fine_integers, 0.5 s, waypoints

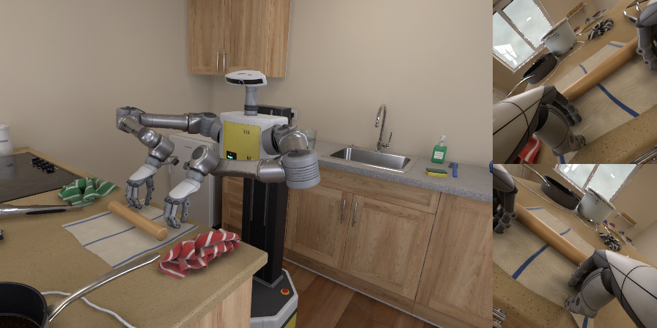R 586 -101 927, 3 0 -100, 100 0 3, 20, tips 15 31 135, 25 67 136, 6 68 135, -11 69 131. L 589 106 927, 3 1 -100, -100 0 -3, 24, tips 15 -29 134, 25 -68 136, 6 -70 135, -11 -69 131. Base. Camera 1168 821 1400, -77 -57 -28, -61 79 4
58588,-10076,92732,22057,22098,344,2012,1530,3111,13473,2466,6662,13572,640,6824,13533,-1108,6876,13131,58944,10573,92698,-22036,22029,-253,2425,1492,-2860,13445,2508,-6797,13550,628,-7013,13504,-1111,-6897,13132,0,0,0

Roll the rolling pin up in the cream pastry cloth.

59431,-10090,92531,22027,22075,366,0,1715,4233,13476,2473,5497,13590,639,5841,13542,-1106,5892,13137,59691,10574,92413,-22017,22012,-292,607,1648,-3810,13460,2513,-5724,13562,626,-6127,13509,-1110,-5913,13138,3,-2,-1
